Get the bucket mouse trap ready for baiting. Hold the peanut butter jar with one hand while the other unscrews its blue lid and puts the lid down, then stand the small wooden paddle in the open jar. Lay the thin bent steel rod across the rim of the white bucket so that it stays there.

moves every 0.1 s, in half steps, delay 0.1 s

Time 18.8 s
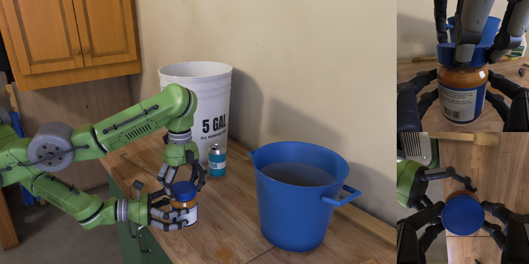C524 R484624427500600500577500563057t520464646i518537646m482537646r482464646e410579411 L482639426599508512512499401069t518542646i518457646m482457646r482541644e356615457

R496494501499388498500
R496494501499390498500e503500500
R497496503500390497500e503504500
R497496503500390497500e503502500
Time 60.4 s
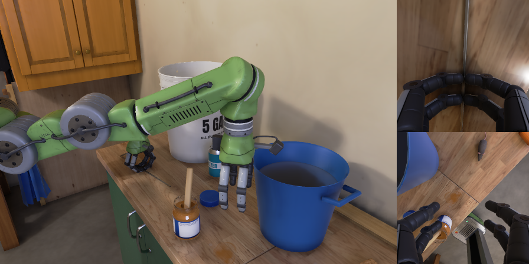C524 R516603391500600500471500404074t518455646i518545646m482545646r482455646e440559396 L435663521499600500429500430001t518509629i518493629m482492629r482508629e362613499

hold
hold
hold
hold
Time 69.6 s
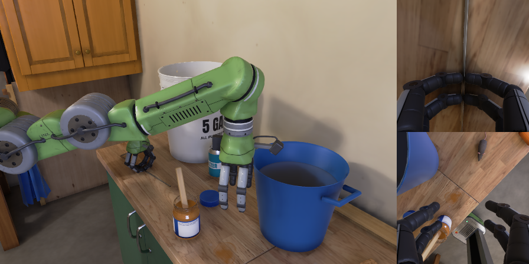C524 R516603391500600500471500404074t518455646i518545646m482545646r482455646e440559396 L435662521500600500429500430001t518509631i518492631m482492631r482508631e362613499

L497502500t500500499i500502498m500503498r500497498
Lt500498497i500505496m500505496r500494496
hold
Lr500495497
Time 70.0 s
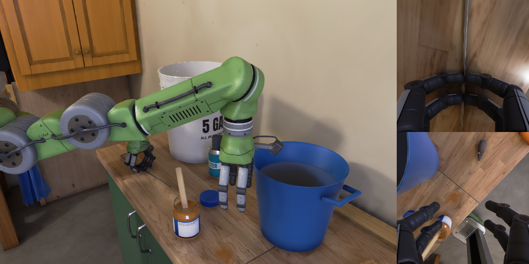C524 R516603391500600500471500404074t518455646i518545646m482545646r482455646e440559396 L435662521500600500429500430000t518508630i518493630m482492630r482508630e362613499

Li500504498
hold
hold
hold
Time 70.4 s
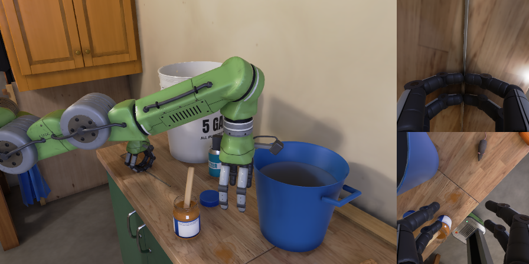C524 R516603391500600500471500404074t518455646i518545646m482545646r482455646e440559396 L435662521500600500429500430000t518509630i518493630m482493630r482508630e362613499

hold
hold
hold
hold
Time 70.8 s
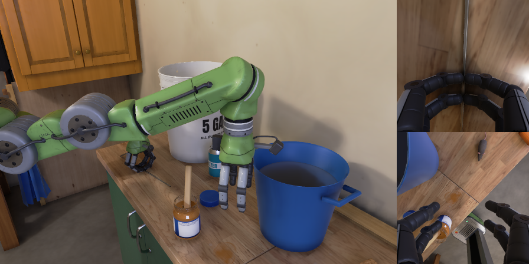C524 R516603391500600500471500404074t518455646i518545646m482545646r482455646e440559396 L435662521500600500429500430000t518509630i518493630m482493630r482508630e362613499

hold
hold
hold
Lt500499500
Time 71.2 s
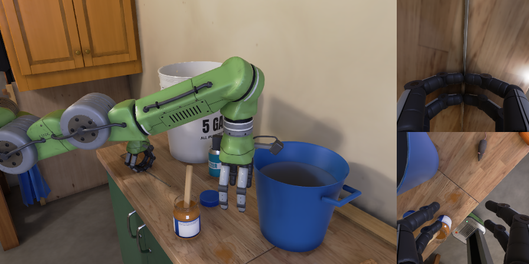C524 R516603391500600500471500404074t518455646i518545646m482545646r482455646e440559396 L435662521500600500429500430000t518509630i518493630m482493630r482508630e362613499

hold
hold
hold
hold
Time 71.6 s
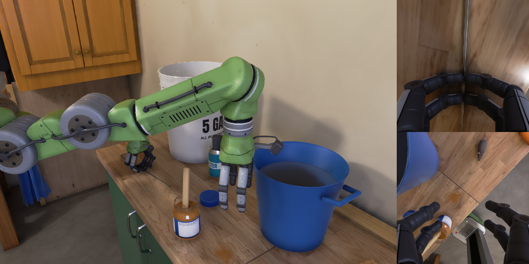C524 R516603391500600500471500404074t518455646i518545646m482545646r482455646e440559396 L435662521500600500429500430000t518509630i518493630m482493630r482508630e362613499

hold
hold
hold
hold
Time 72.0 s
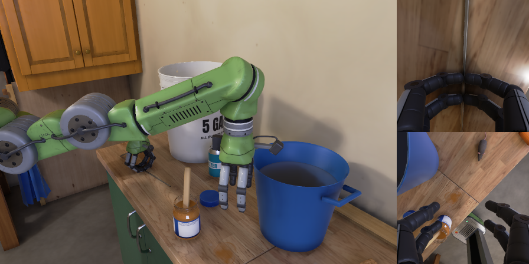C524 R516603391500600500471500404074t518455646i518545646m482545646r482455646e440559396 L435662521500600500429500430000t518509630i518493630m482493630r482508630e362613499

hold
hold
hold
hold
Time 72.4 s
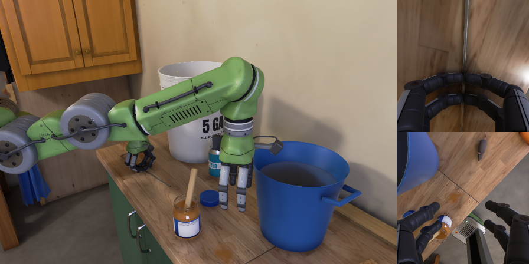C524 R516603391500600500471500404074t518455646i518545646m482545646r482455646e440559396 L435662521500600500429500430000t518509630i518493630m482493630r482508630e362613499

hold
hold
hold
hold
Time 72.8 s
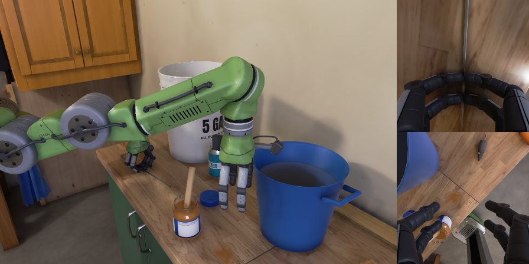C524 R516603391500600500471500404074t518455646i518545646m482545646r482455646e440559396 L435662521500600500429500430000t518509630i518493630m482493630r482508630e362613499

hold
hold
hold
hold
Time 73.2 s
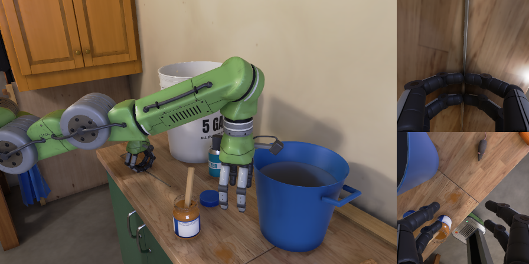C524 R516603391500600500471500404074t518455646i518545646m482545646r482455646e440559396 L435662521500600500429500430000t518509630i518493630m482493630r482508630e362613499

hold
hold
hold
hold
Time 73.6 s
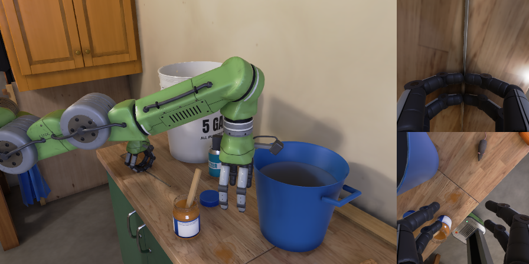C524 R516603391500600500471500404074t518455646i518545646m482545646r482455646e440559396 L435662521500600500429500430000t518509630i518493630m482493630r482508630e362613499

hold
hold
hold
hold
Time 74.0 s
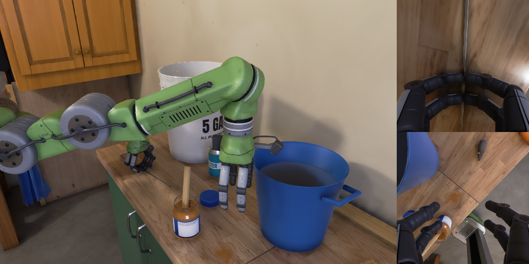C524 R516603391500600500471500404074t518455646i518545646m482545646r482455646e440559396 L435662521500600500429500430000t518509630i518493630m482493630r482508630e362613499

hold
hold
hold
hold
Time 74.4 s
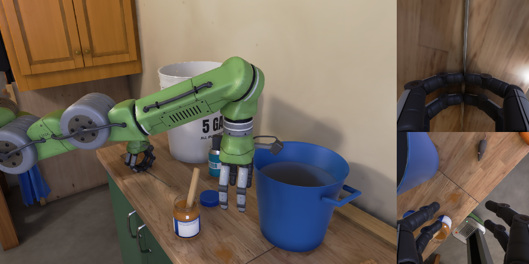C524 R516603391500600500471500404074t518455646i518545646m482545646r482455646e440559396 L435662521500600500429500430000t518509630i518493630m482493630r482508630e362613499

hold
hold
hold
hold
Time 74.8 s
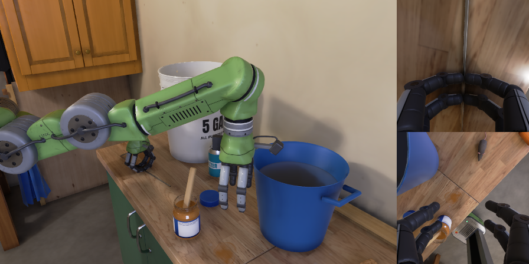C524 R516603391500600500471500404074t518455646i518545646m482545646r482455646e440559396 L435662521500600500429500430000t518509630i518493630m482493630r482508630e362613499

hold
hold
hold
hold
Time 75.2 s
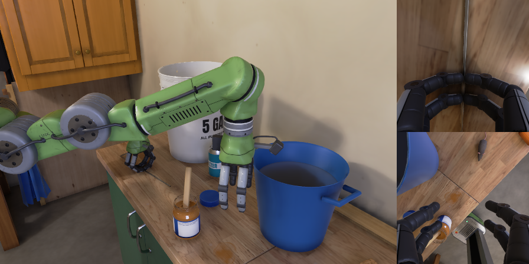C524 R516603391500600500471500404074t518455646i518545646m482545646r482455646e440559396 L435662521500600500429500430000t518509630i518493630m482493630r482508630e362613499

hold
hold
hold
hold
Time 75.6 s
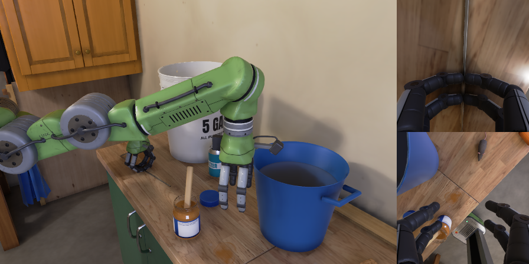C524 R516603391500600500471500404074t518455646i518545646m482545646r482455646e440559396 L435662521500600500429500430000t518509630i518493630m482493630r482508630e362613499

hold
L497494500
L496486501
L497468503t500499500i500504497r500494497
